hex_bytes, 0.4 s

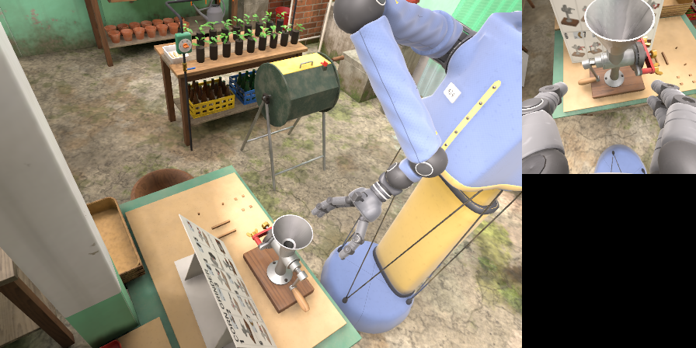R 299 831 575, -62 75 -25, -33 5 94, 142, tips 0 -83 176, 15 82 178, -15 82 178. Base. Camera 1964, 7 72 69, 100 -9 0

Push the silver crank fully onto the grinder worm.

7CF639B6C58C5E0B1E10F800800800800800800800800800800800800
